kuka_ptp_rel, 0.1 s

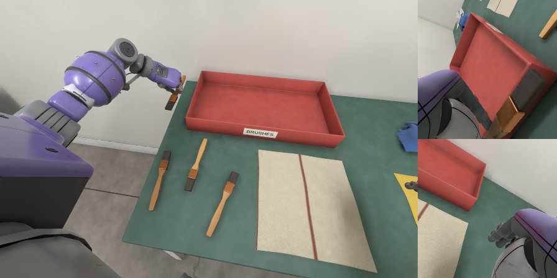R joints 116 82 -108 130 52 -53 54, 432 -272 183, 0 0 -100, 99 14 0, 96, tips 15 -12 123, 21 106 124, 4 106 125, -13 107 122. L joints 51 52 -13 67 89 -65 -98, 568 432 115, 48 14 -87, -33 95 -3, 6, tips 15 -32 124, 15 -60 126, 6 -45 62, -10 -43 56. Torso joints 470. Base. Head 30 52. Camera 133 37 551, 53 31 -79, 50 -87 0

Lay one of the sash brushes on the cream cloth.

R: PTP_REL {A1 -0.01, A2 0.14, A3 -0.02, A4 -0.06, A5 0.07, A6 0.15, A7 -0.18}
L: PTP_REL {A1 -0.09, A2 0.05, A3 -0.01, A4 0.28, A5 -0.08, A6 0.06, A7 0.22}
L: GRIP(0.0)
SET_base({forward -1.0, left -2.9, turn_left 0.26})
